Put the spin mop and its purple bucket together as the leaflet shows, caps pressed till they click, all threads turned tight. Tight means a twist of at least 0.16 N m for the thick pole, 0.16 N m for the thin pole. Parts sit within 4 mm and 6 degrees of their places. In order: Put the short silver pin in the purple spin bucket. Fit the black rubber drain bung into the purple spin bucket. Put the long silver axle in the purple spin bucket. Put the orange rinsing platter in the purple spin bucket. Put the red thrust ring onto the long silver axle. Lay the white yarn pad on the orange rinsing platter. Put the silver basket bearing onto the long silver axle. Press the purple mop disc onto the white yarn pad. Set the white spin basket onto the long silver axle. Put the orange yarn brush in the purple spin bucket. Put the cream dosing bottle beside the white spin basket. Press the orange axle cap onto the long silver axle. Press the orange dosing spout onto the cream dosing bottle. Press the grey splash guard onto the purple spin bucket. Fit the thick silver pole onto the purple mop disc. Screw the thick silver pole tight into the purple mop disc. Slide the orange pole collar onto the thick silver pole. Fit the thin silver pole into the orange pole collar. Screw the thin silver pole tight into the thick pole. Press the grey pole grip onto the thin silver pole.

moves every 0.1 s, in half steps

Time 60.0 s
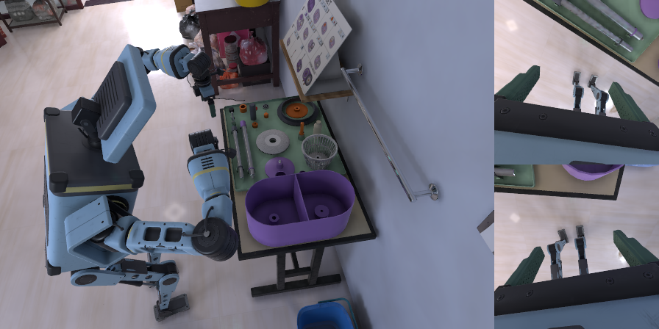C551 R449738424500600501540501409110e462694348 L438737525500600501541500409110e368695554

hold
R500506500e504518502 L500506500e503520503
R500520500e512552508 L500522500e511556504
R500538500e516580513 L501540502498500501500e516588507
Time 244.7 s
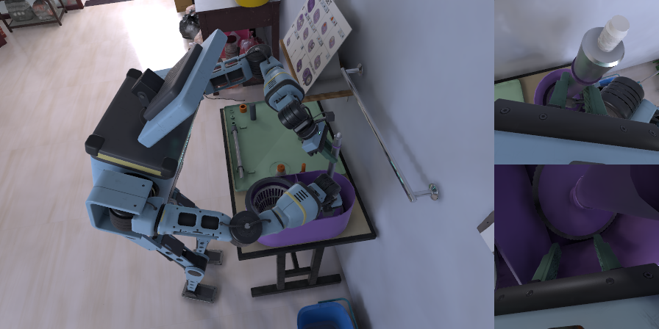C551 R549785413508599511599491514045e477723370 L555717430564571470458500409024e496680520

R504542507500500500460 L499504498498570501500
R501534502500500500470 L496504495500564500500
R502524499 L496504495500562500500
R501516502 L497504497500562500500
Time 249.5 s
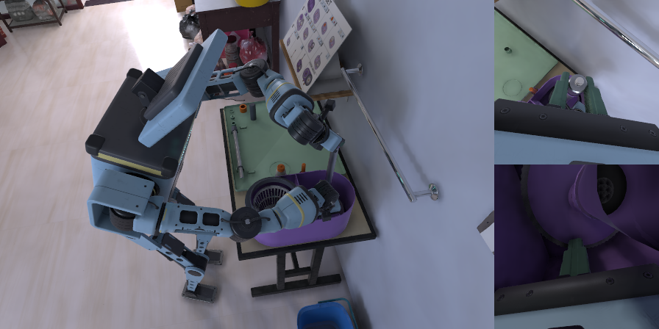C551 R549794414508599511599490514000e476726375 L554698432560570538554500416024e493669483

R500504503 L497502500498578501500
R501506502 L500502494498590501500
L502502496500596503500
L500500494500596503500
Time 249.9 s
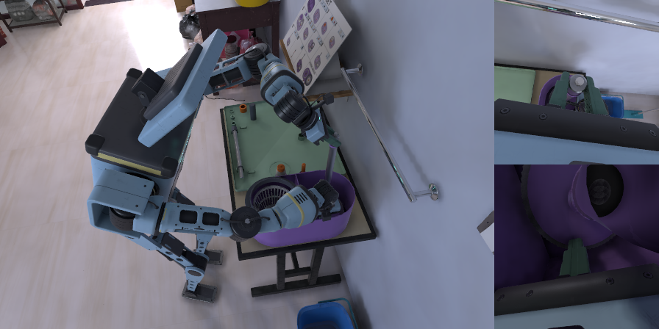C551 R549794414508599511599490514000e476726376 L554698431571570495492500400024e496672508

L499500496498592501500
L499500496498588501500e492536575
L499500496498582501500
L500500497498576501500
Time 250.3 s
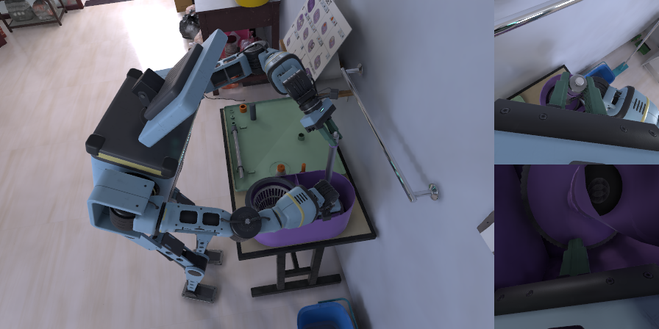C551 R549794414508599511599490514000e476726375 L553698430553571453433501426024e495680525

L499500498498574501500
L499500498498572501500
L499498498498572501500e516548463
L496498498498570501500e519554439
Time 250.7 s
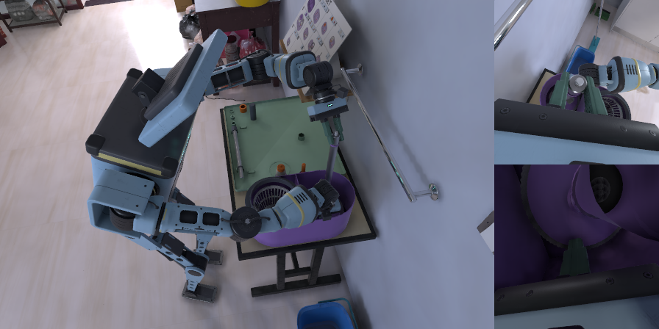C551 R549794414508599511599490514000e476726376 L552698430520571433404501472024e497689522

L496500498496566501500
L496500498496564501500
L496500501498556501500
L497500500498532501500
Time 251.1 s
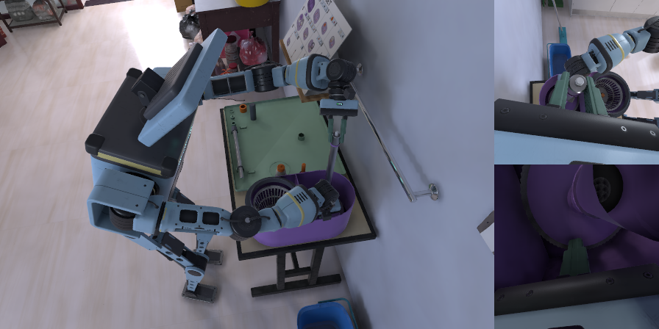C551 R549794414508599511599490514000e476726376 L551698430487571431402501519024e500691507

L500500500498510501512
hold
hold
hold
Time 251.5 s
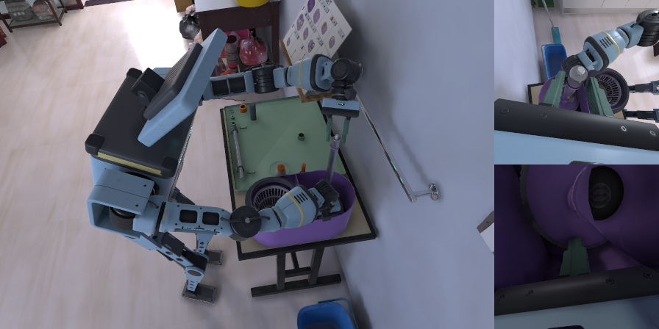C551 R549794414508599511599490514000e476726376 L551698430484570431403500524036e500690504

L501502502501494502500
L503500500501472502500
L504498499500450500500
L504498502500440500500
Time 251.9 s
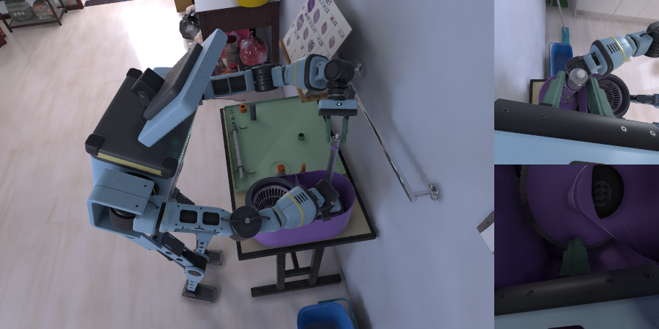C551 R549794414508599511599490514000e476726376 L552698430497571429400500504036e499693512

L503498503500438500500
L504500502500432500500
L506498500500426500500e490478537
L504498502501422502500
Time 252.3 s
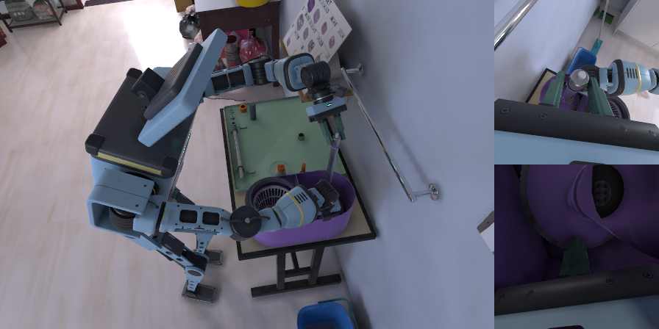C551 R549794414508599511599490514000e476726376 L553698430533571437411501454036e497692523

L504500502500420503500e501478492
L504500502498418501500
L505502503501412502500
L504500505501404502500
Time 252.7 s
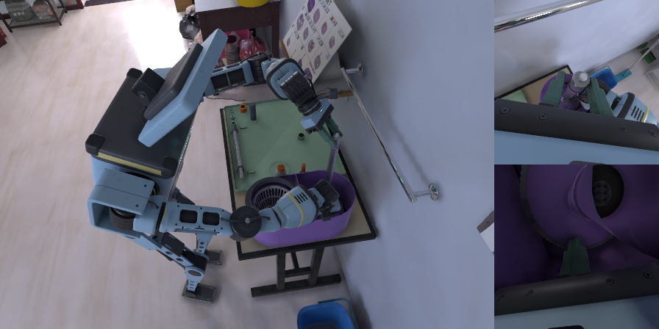C551 R549794414508599511599490514000e476726376 L553698431563571468455500411036e498686517

L502502506501396502500
L501502507501388502500e500460372
L500502506501392502500e487452367
L497502503503412500500e476448387
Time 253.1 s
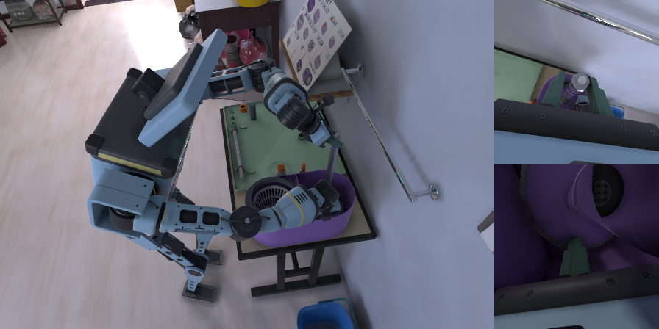C551 R549794414508599511599490514000e476726376 L554698432567571522532500405036e498678492

L495502504501428502500e470452402
L497500505501436502500e465462406
L498500504500456500500
L500500500500482500500
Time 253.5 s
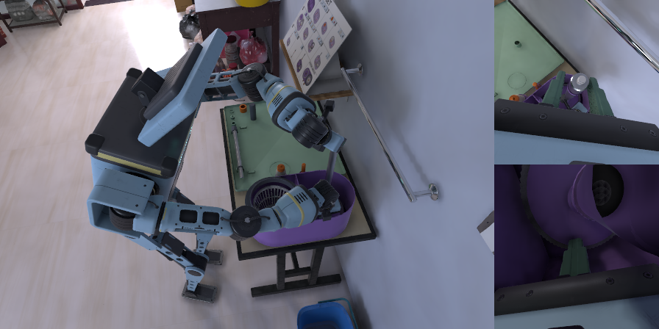C551 R549794414508599511599490514000e476726376 L553697433550571550571500430036e491670473

hold
hold
hold
hold
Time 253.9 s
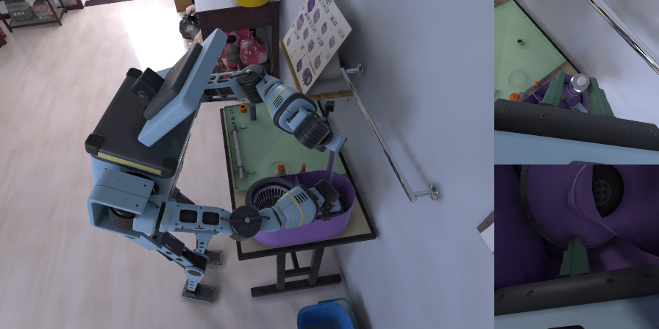C551 R549794414508599511599490514000e476726376 L553698433549571551572500431036e491671473

hold
hold
L500500500500500500464
hold
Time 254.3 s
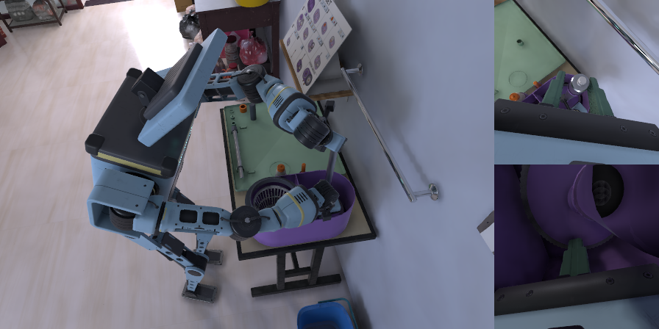C551 R549794414508599511599490514000e476726376 L553698433549571551572500430034e491671473

hold
R499506498
L502500499500506500500e501490507
Re502502499 L503502497500532500500e505472546
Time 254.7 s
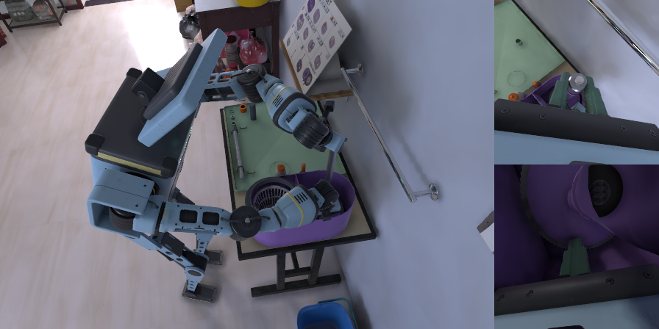C551 R549794414508599511599490514000e476726376 L553697433550571550571499429024e491670474

L503502495500556500500
L503504495500572500500e515482602
L504504492498586501500
R500504500 L504504492497594500500
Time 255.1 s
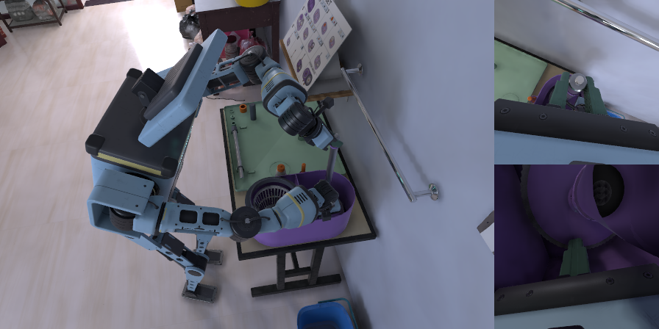C551 R549794414508599511599490514000e476726375 L554698431568570519526501403024e494665495

L502502493497596500500
L500502494497594500500
L499502493497590500500
L499502493498584501500
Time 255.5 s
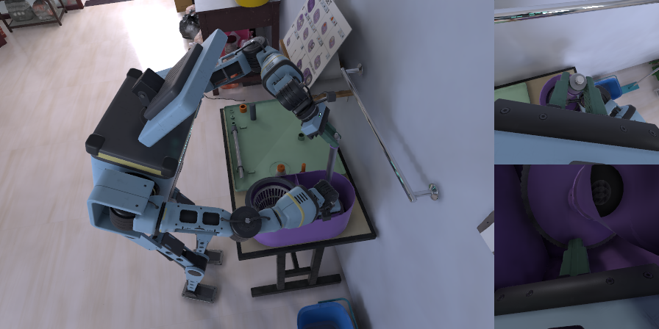C551 R549794414508599511599490514000e476726375 L553698430565570471458501409024e494673519

L500502494497578503500
L499502496497574503500
L497500497496570501500e503536516
L497500497496570501500
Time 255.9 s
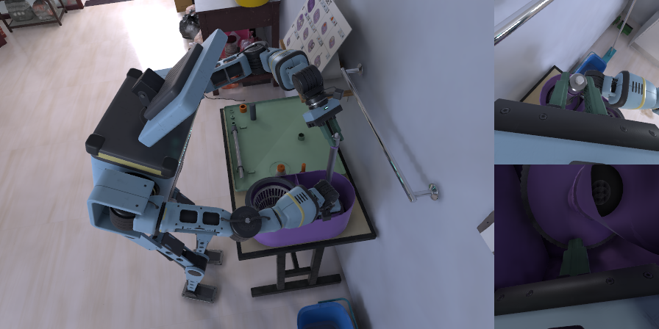C551 R549794414508599511599490514000e476726376 L553698429538571441416501446024e495681526

L496500495496570501500e517556473
L496500495497570500500e521564448
L496500498497566500500e522552429
L497502500498564501500
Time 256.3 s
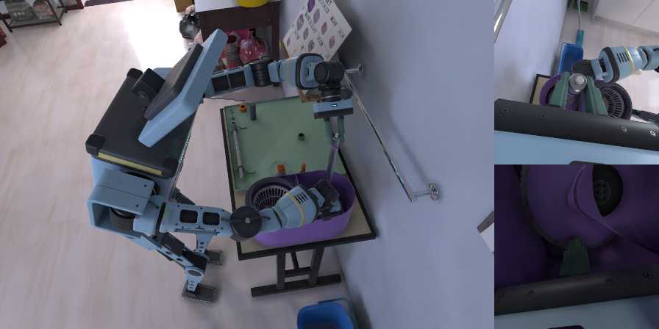C551 R549794414508599511599490514000e476726376 L552698429504571430400501495024e499692515

L497502500498554501500
L497502500498532501500
L499502498498510501513
hold
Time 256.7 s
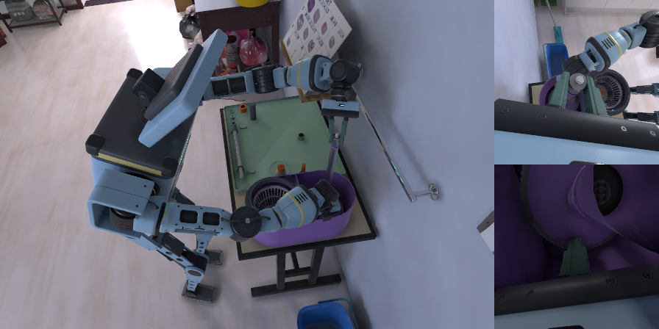C551 R549794414508599511599490514000e476726376 L551698429486571431402501521028e500690505

L500502500
hold
L503500500500492500500
L503498500500468500500
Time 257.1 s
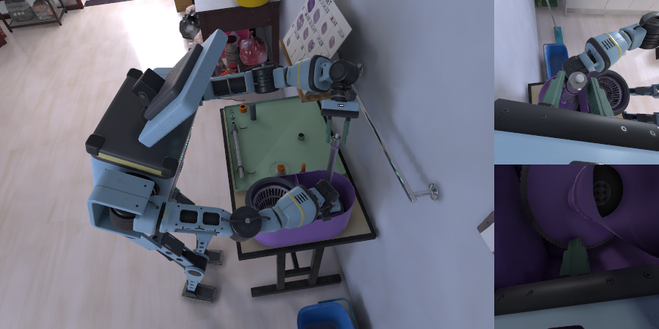C551 R549794414508599511599490514000e476726376 L551698429487571431402500519037e500691506

L504498502500444500500
L504498505500436500500
L504498502500432500500
L504500499498426501500
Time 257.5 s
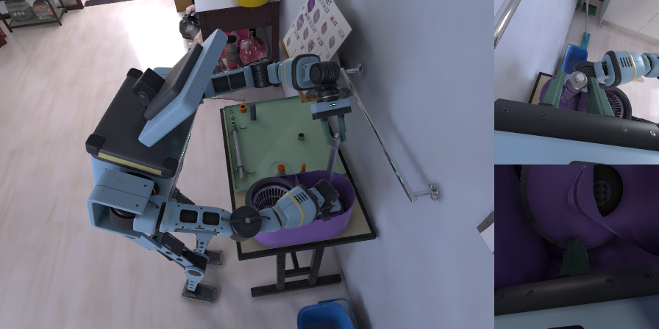C551 R549794414508599511599490514000e476726376 L552698429520571432404501473037e498694520

L506500500498424501500
L505500503501422502500
L504500502501420502500
L504500502498418501500
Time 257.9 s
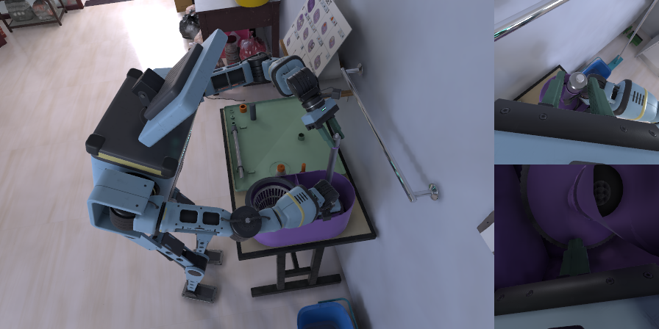C551 R549794414508599511599490514000e476726376 L553698430554571454435501424037e497689521

L504500505498410501500
L502500506501400502500
L502502506501394502500
L501502504501390502500e494466366
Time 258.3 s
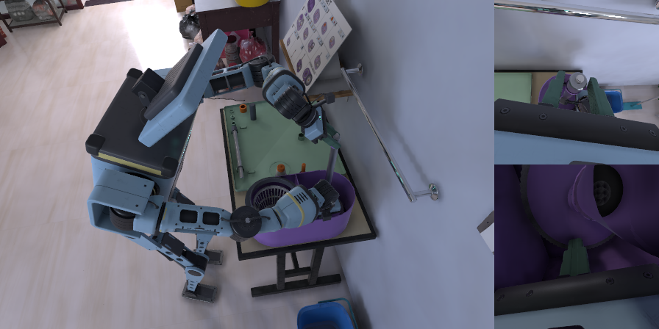C551 R549794414508599511599490514000e476726376 L554698431571571500501500400037e499682503

L498502504501400502500e481452372
L495502504501418502500e471448394
L497500505501428502500e463452400
L495500504501448502500
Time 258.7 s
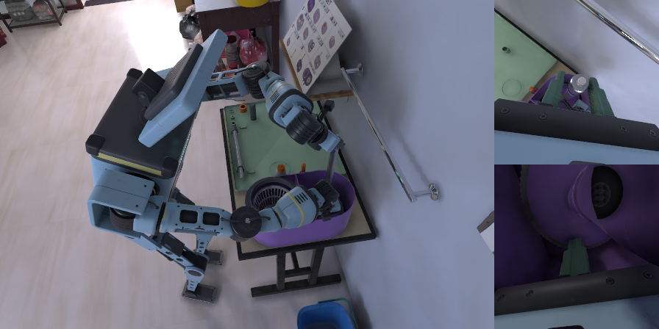C551 R549794414508599511599490514000e476726376 L553698432555571544562500422037e493672478

L497498500500476500500
hold
L501500502500500500500
hold
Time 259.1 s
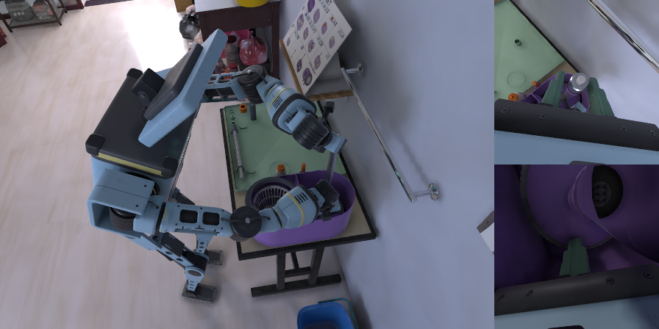C551 R549794414508599511599490514000e476726376 L553698432550571550570500429037e491671473

hold
hold
hold
L503502500
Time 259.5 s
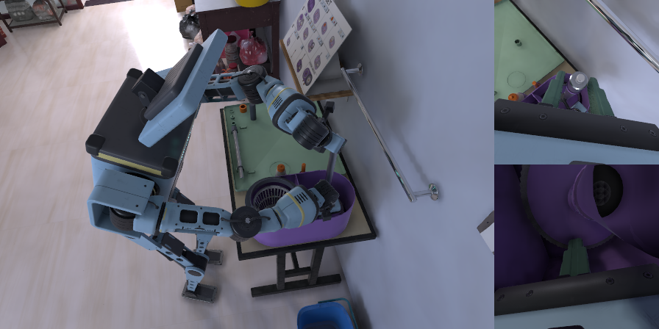C551 R549794414508599511599490514000e476726376 L553698432550571550570500429037e491671473

hold
hold
hold
L502500499500500500463
hold
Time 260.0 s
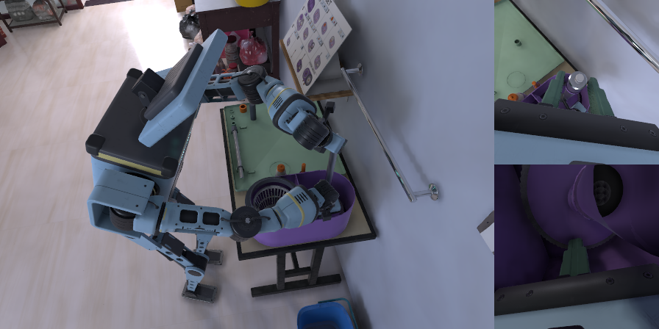C551 R549794414508599511599490514000e476726376 L553698432550571550570500429036e491672473

L500500500
hold
hold
hold
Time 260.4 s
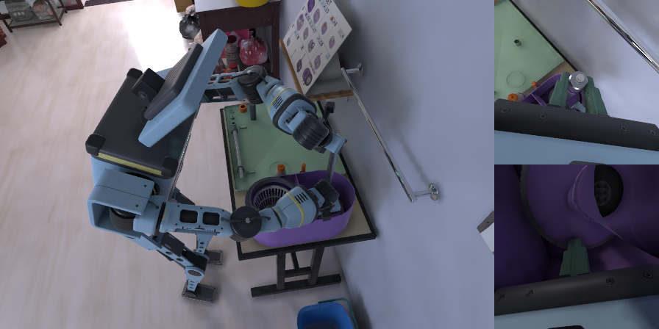C551 R549794414508599511599490514000e476726376 L553698432550571550570500429024e491672473

L503500500500514500500e503486526
L504502499500542500500e510474565
L504504499500562500500
L504504499499574498500e516490612
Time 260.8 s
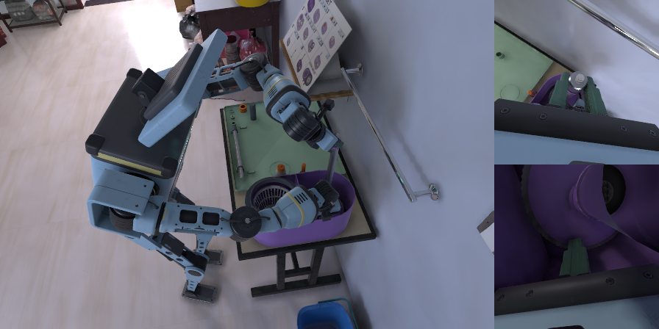C551 R549794414508599511599490514000e476726376 L554698432564571530543500410024e493668485

L505504496498588501500
L502502493498596501500
L502502493497598500500
L499502493497594500500
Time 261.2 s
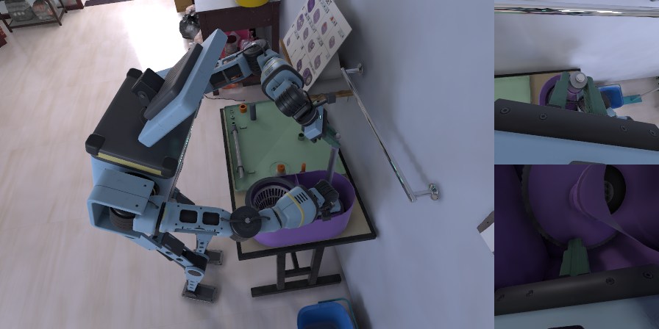C551 R549794414508599511599490514000e476726376 L554698431568571481473500404024e495671511

L499502493497588500500
L499502493497582500500
L499500496497578500500
L499500496497574500500
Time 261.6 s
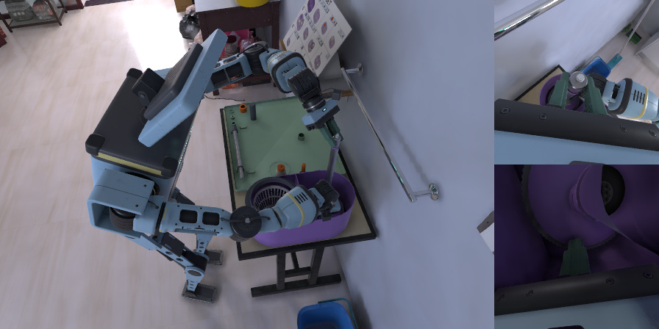C551 R549794414508599511599490514000e476726376 L553699430545571446423501436024e495681525

L499500496497572500500
L496500495497572500500
L497500497497572500500e520554452
L496500498497570500500e521550432
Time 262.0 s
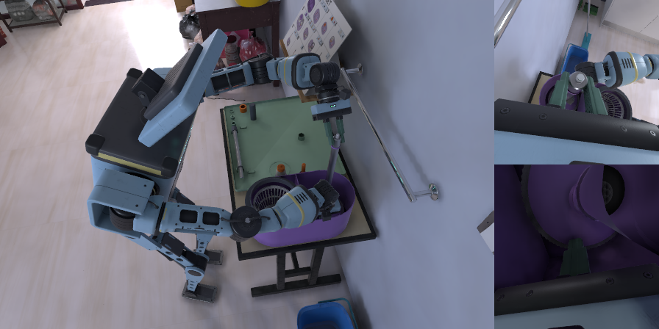C551 R549794414508599511599490514000e476726376 L553699429511571430401500485024e497690520

L496502498497564500500
L496502498498560501500
L497502500498546501500
L499502498500520500513
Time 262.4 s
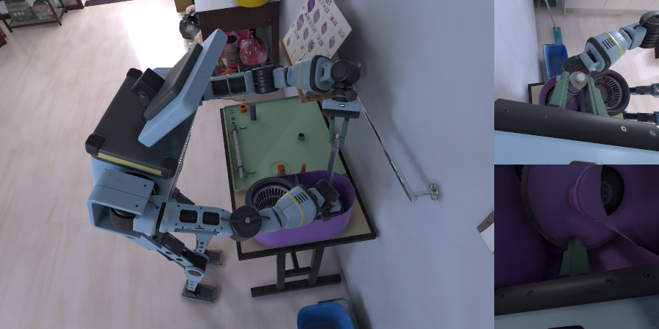C551 R549794414508599511599490514000e476726376 L552699429484571431403500523024e500690505

L500502500500504500500
hold
hold
hold
L503500500500484500500
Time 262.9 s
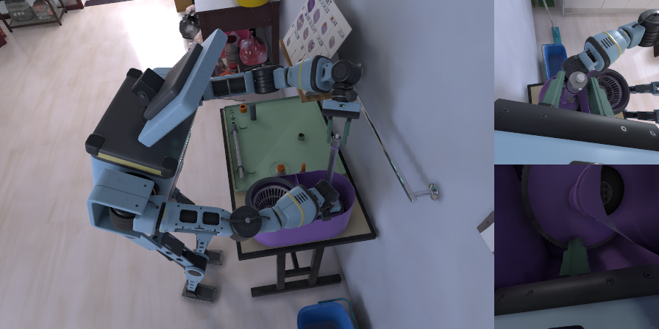C551 R549794414508599511599490514000e476726376 L552699429484571431403500523037e500690504

L503498500500460500500
L504498502500444500500
L504498502500440500500e490504566
L504498502500436500500
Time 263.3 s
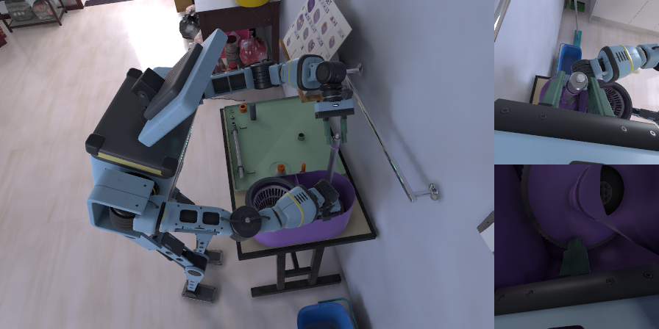C551 R549794414508599511599490514000e476726376 L553698429510571430401501486037e498693517

L504498502501428502500
L504500502500424503500
L504500502498424501500
L504500502500424500500
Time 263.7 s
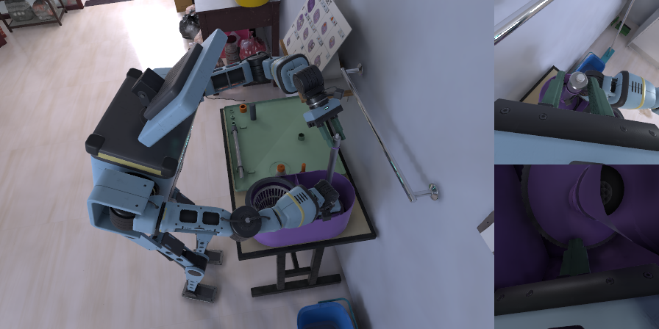C551 R549794414508599511599490514000e476726376 L553698430545571446423500436037e496689523

L504500502501420502500
L504502502500412503500
L504502505500406503500
L504502507501398502500
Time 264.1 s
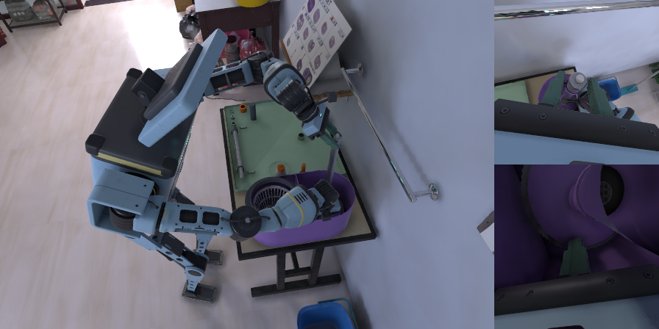C551 R549794414508599511599490514000e476726376 L554698430568571483477499403037e498682511

L501502507503390500500
L497502505503398500500e487468367
L495502504501418502500e475452390
L497502505501430502500e467452402
